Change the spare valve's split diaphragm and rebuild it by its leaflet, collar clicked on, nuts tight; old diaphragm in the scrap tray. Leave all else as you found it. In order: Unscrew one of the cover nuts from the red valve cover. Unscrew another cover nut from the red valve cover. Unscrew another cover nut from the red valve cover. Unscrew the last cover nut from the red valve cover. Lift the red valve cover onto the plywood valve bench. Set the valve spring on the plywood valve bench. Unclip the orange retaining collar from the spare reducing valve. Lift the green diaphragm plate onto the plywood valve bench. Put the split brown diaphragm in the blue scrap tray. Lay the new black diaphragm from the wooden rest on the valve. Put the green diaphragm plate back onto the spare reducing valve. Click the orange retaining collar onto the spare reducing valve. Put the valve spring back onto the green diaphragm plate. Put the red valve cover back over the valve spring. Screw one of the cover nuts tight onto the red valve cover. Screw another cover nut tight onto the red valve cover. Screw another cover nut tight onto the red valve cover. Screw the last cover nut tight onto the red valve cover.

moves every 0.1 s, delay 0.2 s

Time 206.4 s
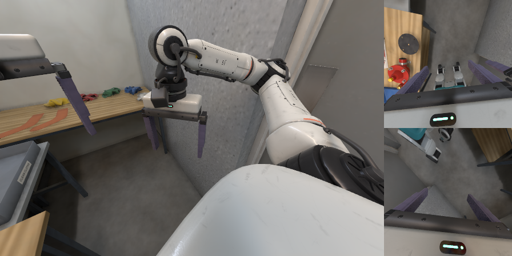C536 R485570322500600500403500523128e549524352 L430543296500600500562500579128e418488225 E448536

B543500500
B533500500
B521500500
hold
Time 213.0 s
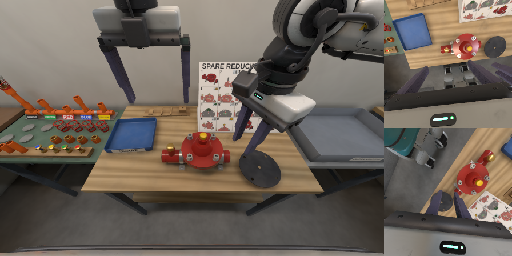C548 R528573303500600499455501589027e600514288 L472550322501600500600499500128e408487282 E500548

R456520511 L451516495e464516482
R462526512501499501500 L451516495e465518480
R468532514501498501500 L454515495e469518480
R475536515 L465512496
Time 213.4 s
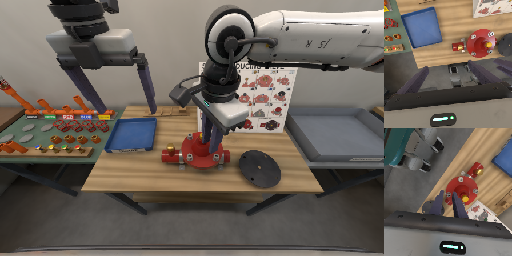C548 R507580307501600499453501588027e581514299 L450558320501600500600499500128e390493275 E500548

R482536514500499501500 L478507498500501501500
R490528511 L490503499
R495518507501499501500
R498509503
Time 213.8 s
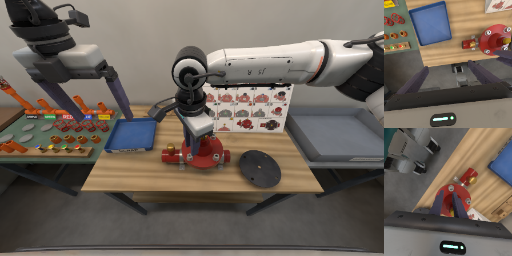C548 R495594313501600499451501587027e569522304 L435563318501600500600499499128e379500268 E500548

hold
hold
hold
hold
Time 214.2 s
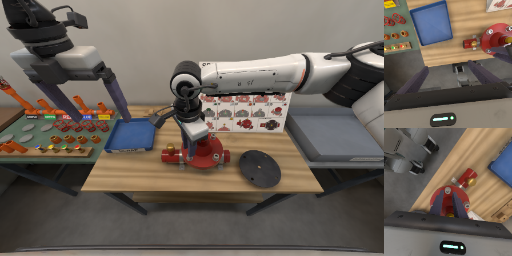C548 R494599315500600500450500587027e568525304 L434563318500600500600500499128e378500267 E500548

R500503500
R500507500
R500514499500501500500
R500518499
R500520499
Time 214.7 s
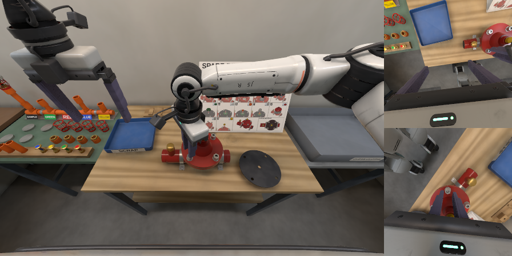C548 R494600315500600500451500587027e568525304 L434563318500600500600500499128e378500268 E500548

R500518500
R500515500
R500510500
hold
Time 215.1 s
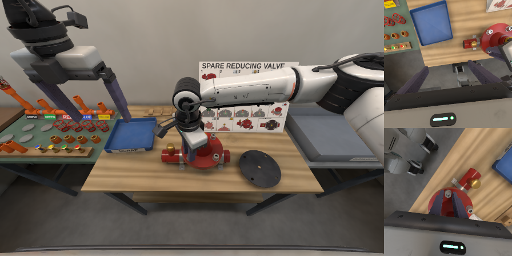C548 R494609315500600500451500587027e567529305 L434563318500600500600500499128e378500267 E500548

R500501500
hold
hold
R500500500500500500473
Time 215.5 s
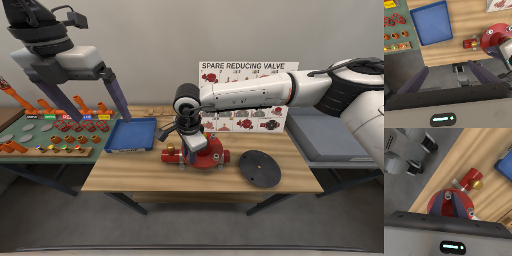C548 R494611315500600500451500587027e567531305 L434563318500600500600500499128e378500268 E500548

hold
hold
hold
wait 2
R500500500500488500500
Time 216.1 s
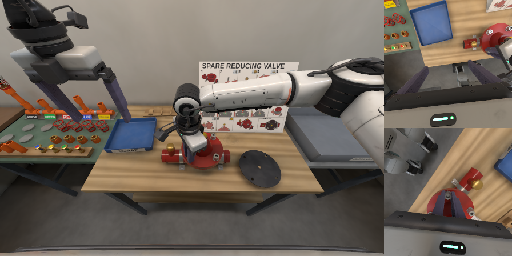C548 R494611315500600500451500587018e567531305 L434563318500600500600500499128e378500267 E500548

R500500500500466500500
R500500500500450500500
R500500500500445499500e499497500
R500500500500445499500
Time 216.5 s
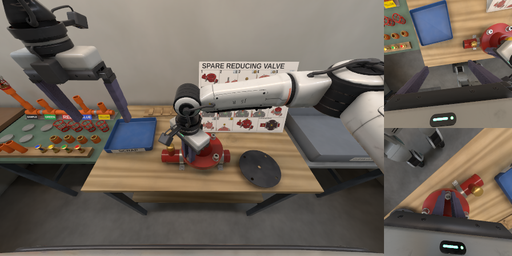C548 R494611315500600500426500567018e567531305 L434563318500600500600500499128e378500268 E500548

R500500500500445500500
R500500500500444500500
R499500500500444500500
R499500500500445500500
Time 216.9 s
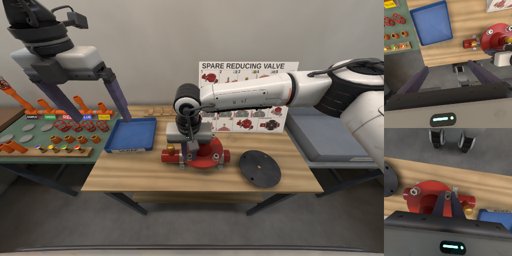C548 R494611315500600500400500501018e567531305 L434563318500600500600500499128e378500268 E500548

R499500500500445500500
R499500500500444500500 L499500500
R499500500500444500500
R499500500500445500500
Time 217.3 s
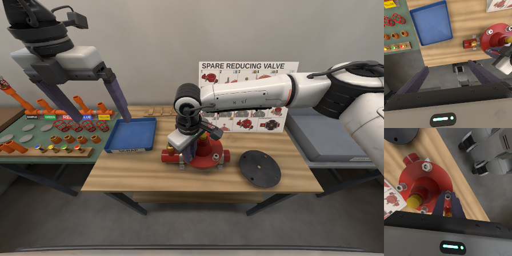C548 R494611315500600500440500420018e567532305 L434563318500600500600500499128e378500268 E500548

R498500500500445500500
R498500499500444500500
R498500499500444500500e499496500
R498500499500444500500
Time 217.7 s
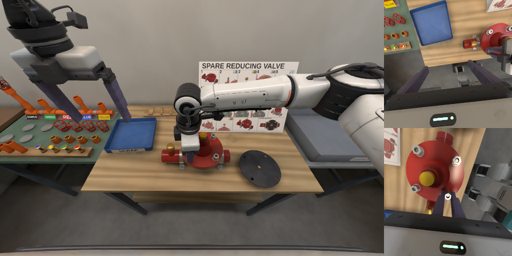C548 R494611315500600500518500402018e568533305 L434563318500600500600500499128e378500267 E500548

R498500499500444500500
R499500499500445500500
R499500498500445500500
R499500498500444500500
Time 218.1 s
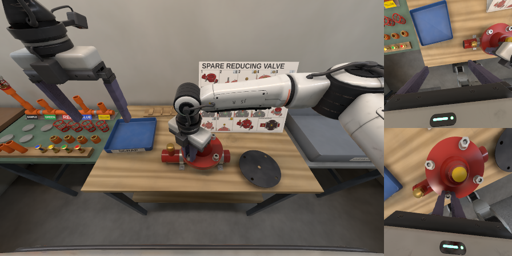C548 R494611315500600500585500447018e567532305 L434563318500600500600500499128e378500267 E500548

R499500498500444500500
R499500498500444500500
R499500498500444500500
R500500498500445500500
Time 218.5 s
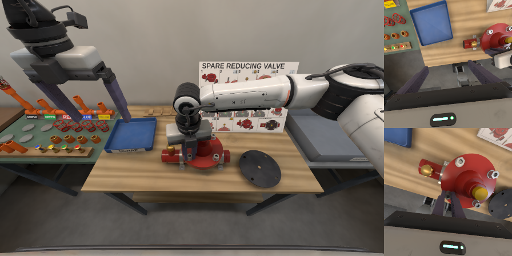C548 R494611315500600500596500527018e567533305 L434563318500600500600500499128e378500267 E500548

R500500498500445500500
R500500498500457500500
R500500499500478500500
hold
